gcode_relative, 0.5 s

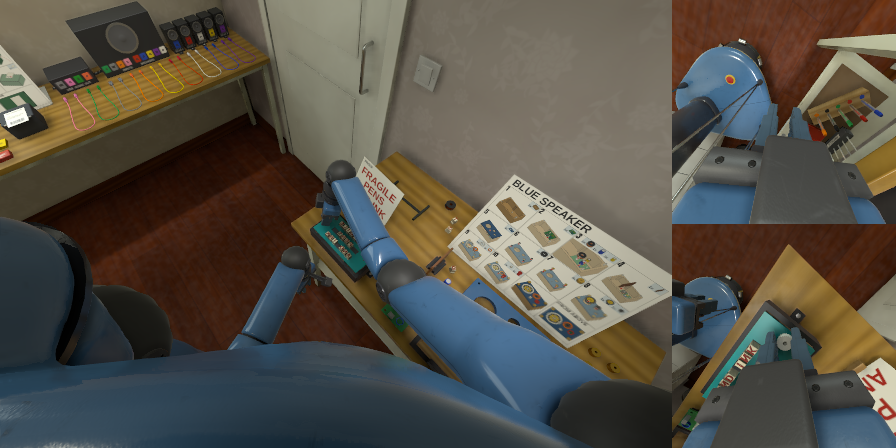R 548 125 836, -4 20 -98, 99 17 0, 22. L 356 167 697, 0 0 -100, 93 -36 0, 20. Base. Camera 96 11 1585, 50 9 -86, 17 -98 0

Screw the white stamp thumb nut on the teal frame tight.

T1 G91 G1 X0.0 Y-2.9 Z-0.5 A-5.4 B-1.3 C2.0 S33.9
